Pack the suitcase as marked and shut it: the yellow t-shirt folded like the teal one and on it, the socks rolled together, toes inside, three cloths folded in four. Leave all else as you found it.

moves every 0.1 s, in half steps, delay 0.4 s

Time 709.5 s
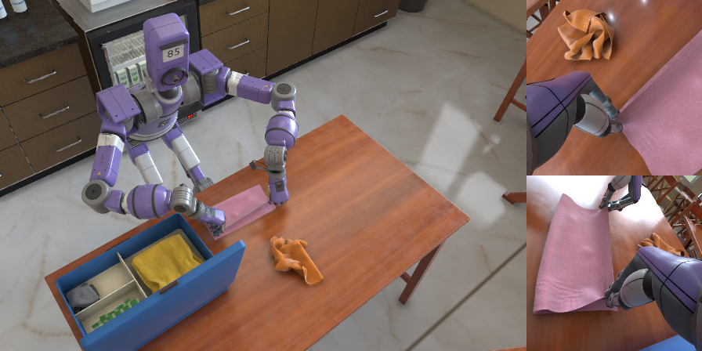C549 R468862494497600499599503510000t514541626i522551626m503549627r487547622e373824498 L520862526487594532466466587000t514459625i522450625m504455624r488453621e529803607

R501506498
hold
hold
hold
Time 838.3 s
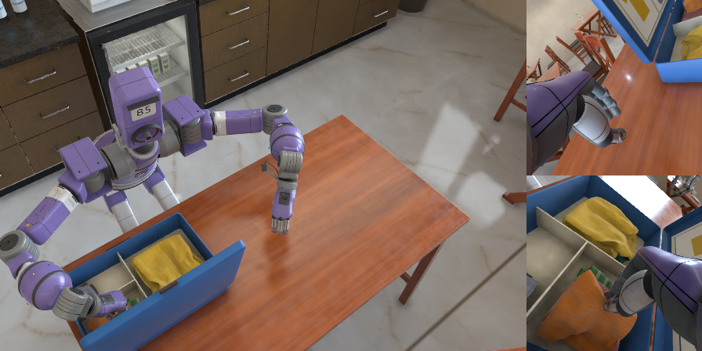C549 R399844404491599494579510560000t515534625i522549625m504549626r487547621e331807435 L522827476499600491514509599022t515472624i521435625m504434625r487434621e520801574

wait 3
R504504501
R509508506
R511512509
R511516509497500501500
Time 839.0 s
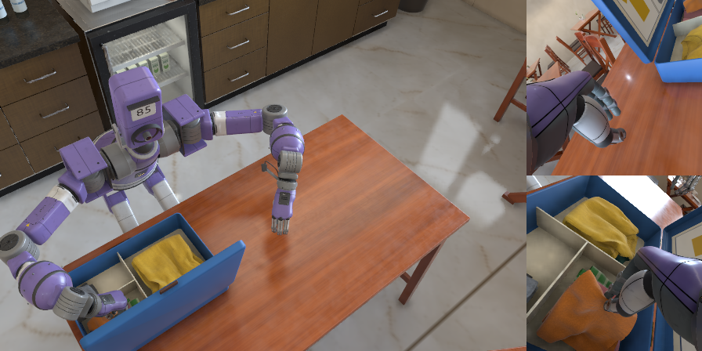C549 R399844404491599494579510560000t515534625i522549625m504549626r487547621e331807435 L522827476499600491514509599022t515472624i521435625m504434625r487434621e520801574

R511518509
R511516509
R511516509499500502500
R511518509
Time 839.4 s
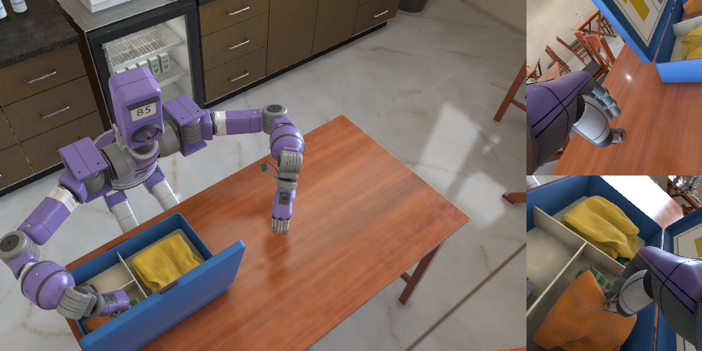C549 R401846406491599494579511560000t515534625i522549625m504549626r487547621e331807434 L522827476499600491514509599022t515472624i521435625m504434625r487434621e520801574

R511518509
R511518509499500502500
R510520508
R510520506499500502500e500498500
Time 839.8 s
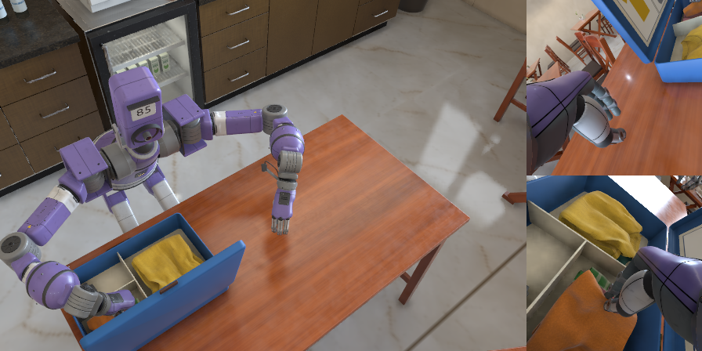C549 R404850408490599492579513560000t515534625i522549625m504549626r487547621e332809434 L522827476499600491514509599022t515472624i521435625m504434625r487434621e520801574

R509518506497500501500
R509516506497500501500
R505516504
R503512503499500502500
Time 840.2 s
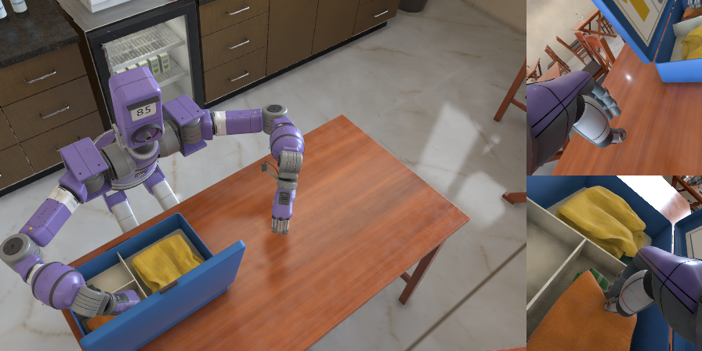C549 R406855410489599492579514560000t515534625i522549625m504549626r487547621e333809434 L522827476499600491514509599022t515472624i521435625m504434625r487434621e520801574

hold
R502502501
hold
hold
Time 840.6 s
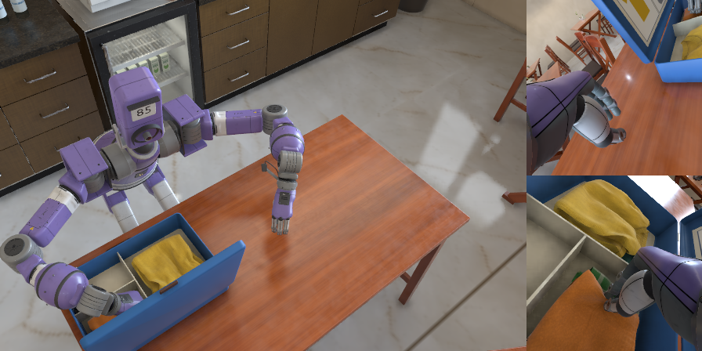C549 R408858411488599491579516560000t515534625i522549625m504549626r487547621e333810434 L522827476499600491514509599022t515472624i521435625m504434625r487434621e520801574

hold
Rt501512496i499497498m501499498r500504500
Rt500503498i499506500m500508499r500507500
Rt500498499i499513501m500513499r500512501
Rt500496500i500514501m500512500r501509500
Rt500494500i500511499r500508500
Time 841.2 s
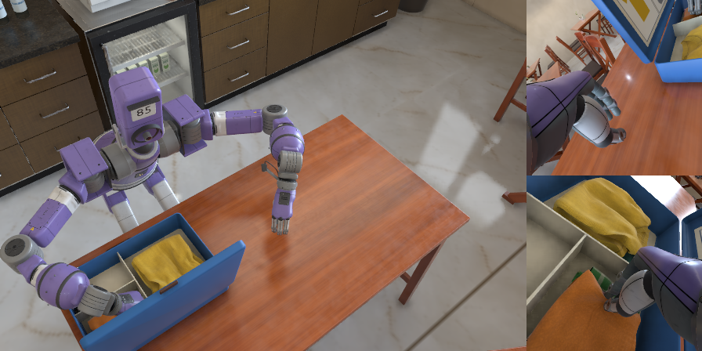C549 R408858411487599491579516560000t515534625i522549625m504549626r487548621e333810434 L522827476499600491514509599022t515472624i521435625m504434625r487434621e520801574

Rt500497500i500504499r500505500
Ri500500499
Rr500502500
hold
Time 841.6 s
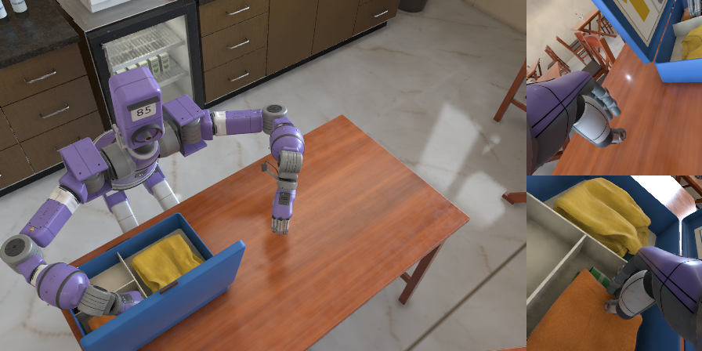C549 R408858411487599491579516560013t515533624i521561626m504561625r488558622e333810434 L522827476499600491514509599022t515472624i521435625m504434625r487434621e520801574

R502498501
R502498501499500502500
R502498501
R503496503497500501500
R503492503497500501500
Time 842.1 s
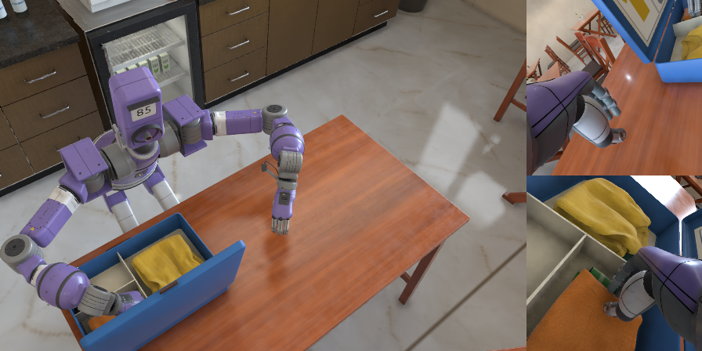C549 R408858411487599491579516560017t515531624i521563625m504563625r488563622e333810434 L522827476499600491514509599022t515472624i521435625m504434625r487434621e520801574

R502490501499500502500
R502488501499500502500
R502484501
R500482500499500502500
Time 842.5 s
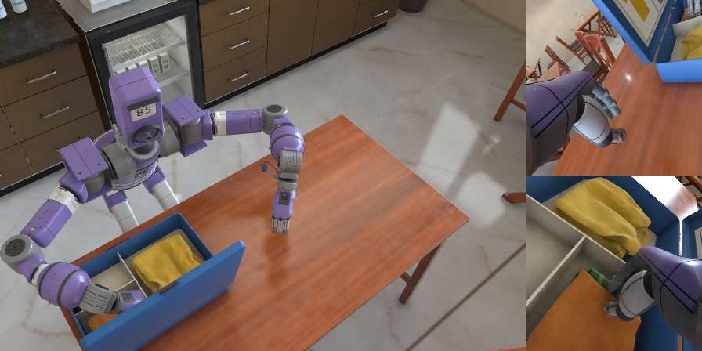C549 R408857411486598489578518560017t515531624i521563625m504563625r488563622e334810433 L522827476499600491514509599022t515472624i521435625m504434625r487434621e520801574

R500478500499500502500
R500476500
R500484500
hold
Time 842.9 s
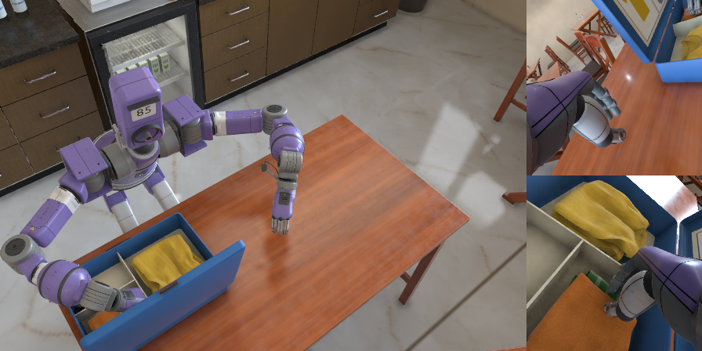C549 R409854411485598489578519560017t515531624i521563625m504563625r488563622e335809433 L522827476499600491514509599022t515472624i521435625m504434625r487434621e520801574

hold
hold
R497482503496500505500t500494500i500506500m500506500r500506500
R494464504494500509500t500493500i500507500m500507500r500507500
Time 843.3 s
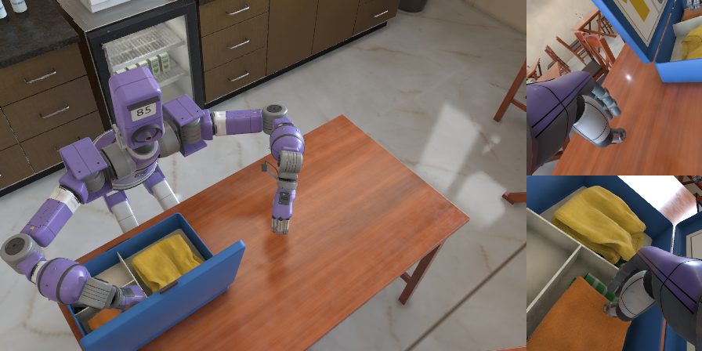C549 R409850411485598488578519559017t515531624i521563625m504563625r488563622e335808433 L522827476499600491514509599022t515472624i521435625m504434625r487434621e520801574

R487454501491500511500
R476452497490500513500
R471460492491500511500
R471474491494500509500
R483488493498500506500
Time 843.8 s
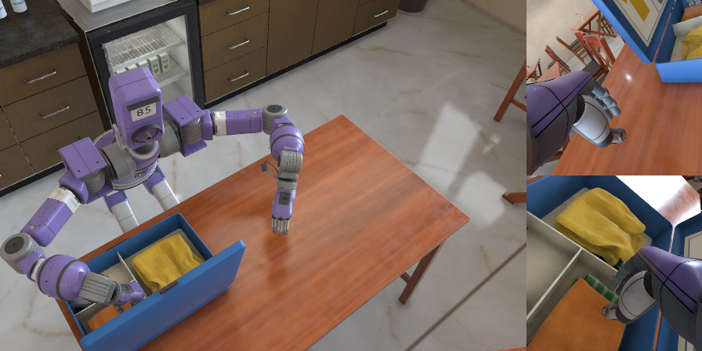C549 R407845412481597485577524559027t515526624i521568625m504568625r488568622e335807432 L522827476499600491514509599022t515472624i521435625m504434625r487434621e520801574

hold
R500500500
hold
R500496500
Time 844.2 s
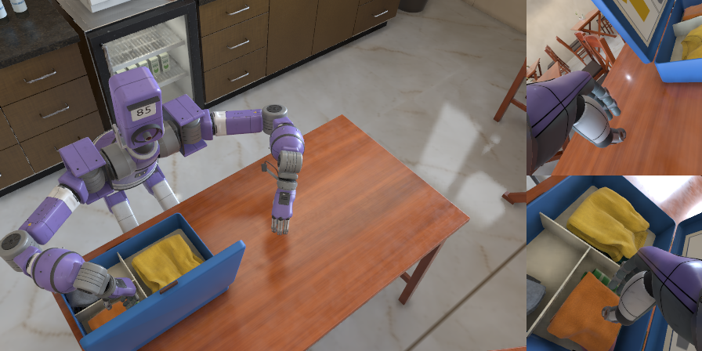C549 R401838410473594480575534557031t515524624i521569625m504569625r488570622e335803433 L522827476499600491514509599022t515472624i521435625m504434625r487434621e520801574

R499482502501508496500
R500464504503516493500
R500450504504520491500
R500438504506526490500e486478507
R502436505507528488500
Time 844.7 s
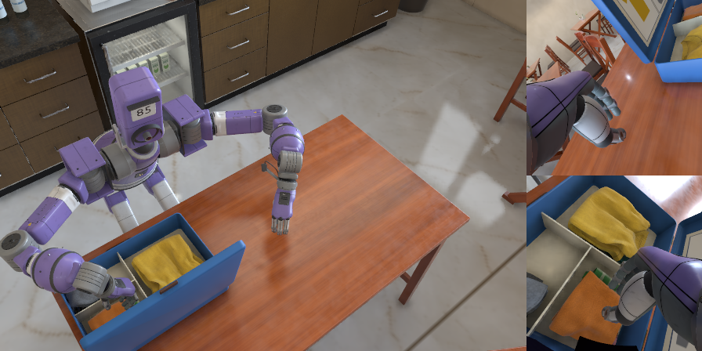C549 R401837410473594480575534557031t515524624i521569625m504570625r488570622e334803433 L522827476499600491514509599022t515472624i521435625m504434625r487434621e520801574

R503438503505528487500
R505440504505530487500
R507442505505530487500
R507442503503528488500
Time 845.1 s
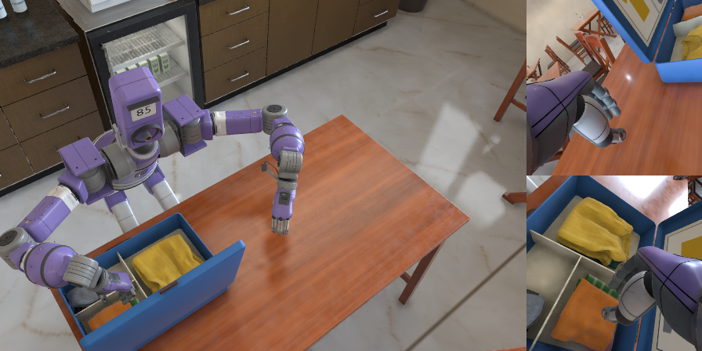C549 R401825411477597488586526543031t515524624i521569625m504570625r488570622e332799434 L522827475499600491514509599022t515472624i521435625m504434625r487434621e520800574

R508446501501528487500
R512448503499530487500
R514450502498530488500
R515450500500530489500
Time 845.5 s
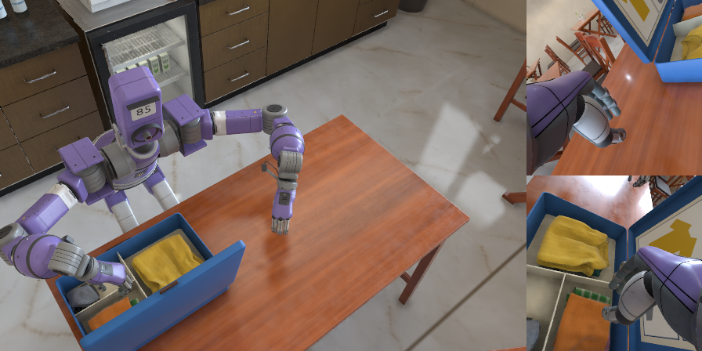C549 R403812412485599496596515524031t515524624i521569625m504570625r488570622e331796435 L522827476499600491514509599022t515472624i521435625m504434625r487434621e520801574

R518452499501528487500
R519450497499528487500
R519452497498530488500e506480500
R519452495500530489500e508474501
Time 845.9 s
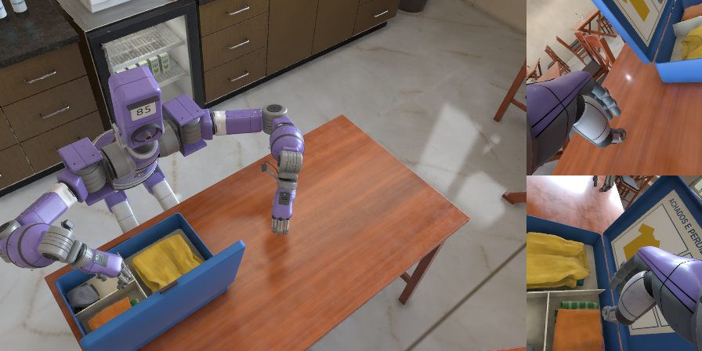C549 R406800413494600498600506501031t515524624i521569625m504570625r488570622e331793435 L522827476499600491514509599022t515472624i521435625m504434625r487434621e520800574

R521452496500530489500e511476500
R524450495498530488500e519482495
R525452493496530490500e524476495
R531452487495530491500
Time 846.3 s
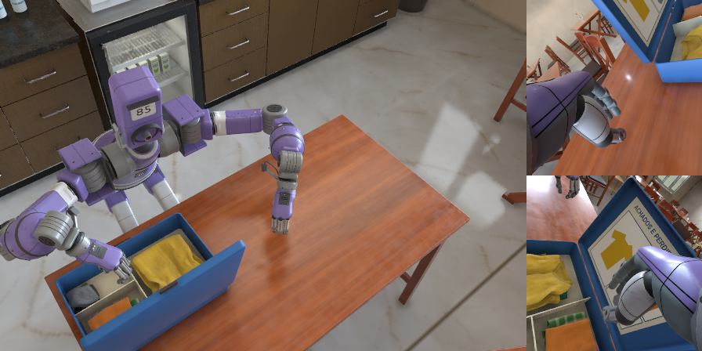C549 R410790412502600498598497479031t515524624i521569625m504570625r488570622e333789435 L522827476499600491514509599022t515472624i521435625m504434625r487434621e520801574

R535450482496532494500
R539452477496530494500
R543452474494530493500
R547450469494532493500
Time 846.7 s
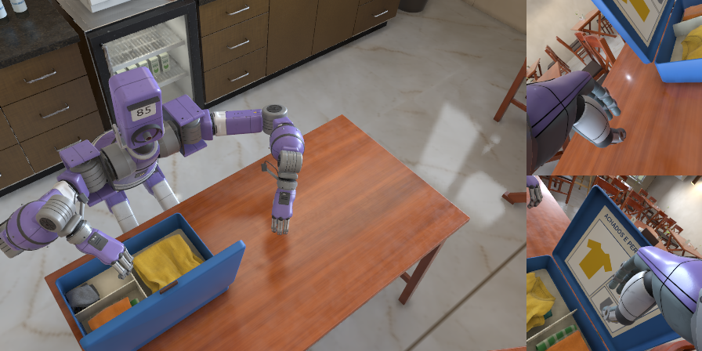C549 R416779410510599495590489457031t515524624i521569625m504570625r488570622e338784434 L522827476499600491514509599022t515472624i521435625m504434625r487434621e520801574

R547452469494530493500
R538464475495524496500
R527474481497518497500
R515486489
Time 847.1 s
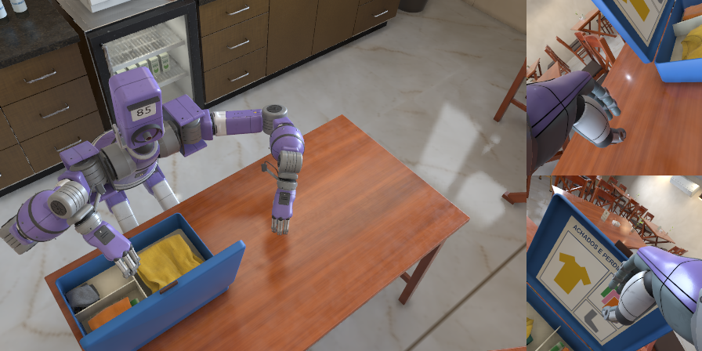C549 R425768405513599490577484438031t515524624i521569625m504570625r488570622e350775433 L522827476499600491514509599022t515472624i521435625m504434625r487434621e520801574

R504496495498502499500
hold
hold
R514498497502502501500t500503500i500498500m500497500r500497500
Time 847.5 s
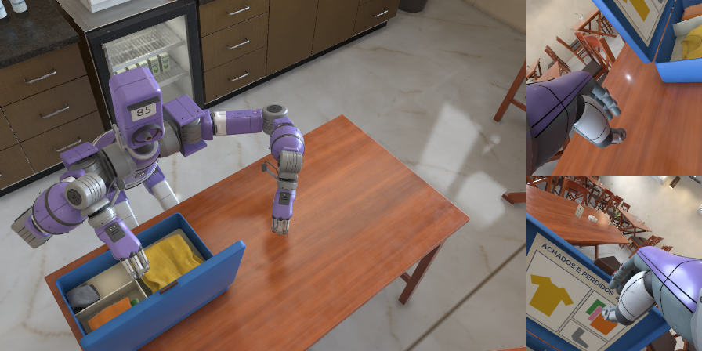C549 R432761400514598486566480427031t515524624i521569625m504570625r488570622e357771433 L522827476499600491514509599022t515472624i521435625m504434625r487434621e520801574

R530496495t500504500i500496500m500496500r500496500
R543496489503502503500
R547496485504504506500t500503500i500499500m500499500e551472512
R547498480505506504500t500501500i500499500m500499500
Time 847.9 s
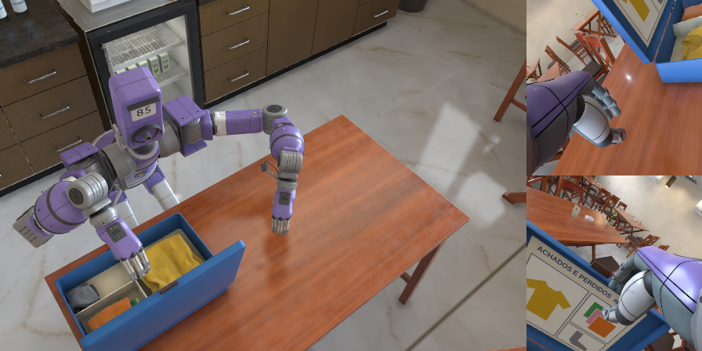C549 R433760399514598485565480426031t515524624i521569625m504570625r488570622e359770434 L522827476499600491514509599022t515472624i521435625m504434625r487434621e520801574

R547498476505504504500t500502500m500499500
R546502471508502507500t501506498i500496499m500497499
R544504470510502508500t500499500i500499500m500500499
R535504473509502506500m500501500
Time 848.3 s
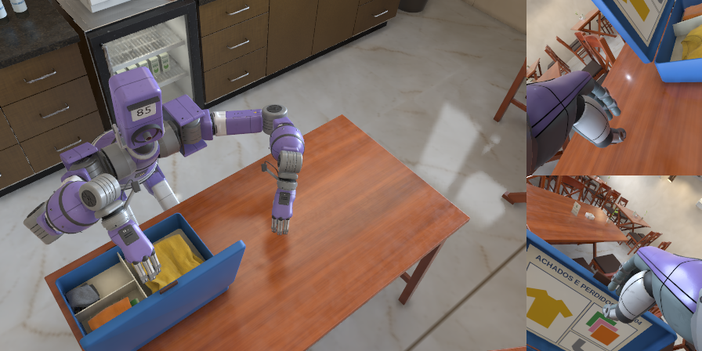C549 R442759397510599488563484424023t515528624i521566625m504566625r488566622e370765436 L522827476499600491514509599022t515472624i521435625m504434625r487434621e520801574

R523506479505502504500t499496501i500502501
R511504489501502503500
hold
hold
